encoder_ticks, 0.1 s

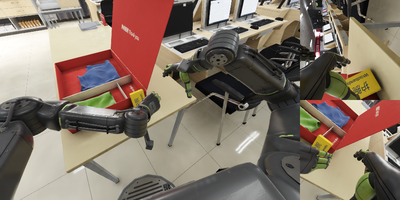R joints 62 62 -39 130 70 -91 41, 420 -229 192, 0 0 -100, 96 27 0, 96, tips 15 -30 112, 21 123 113, 4 123 114, -13 124 110, -29 119 90. L joints 81 9 -99 118 17 -80 26, 433 -95 92, 75 20 -63, -26 96 0, 96, tips 15 10 124, 21 -102 126, 4 -103 126, -12 -104 122, -28 -102 104. Torso joints 334. Base. Head -16 49. Camera 97 -24 520, 63 -18 -75, -28 -96 0
2755,2753,1600,3524,2844,1016,2517,96,15,-30,112,21,123,113,4,123,114,-13,124,110,-29,119,90,2968,2153,918,3394,2239,1137,2349,96,15,10,124,21,-102,126,4,-103,126,-12,-104,122,-28,-102,104,334,0,0,2048,1866,2601

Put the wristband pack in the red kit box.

2754,2757,1602,3524,2847,1018,2515,96,15,-30,113,21,123,113,4,123,114,-13,124,110,-29,119,90,2955,2127,875,3379,2162,1110,2355,96,15,9,124,21,-104,125,4,-103,126,-13,-103,122,-28,-102,104,334,0,0,2048,1867,2601
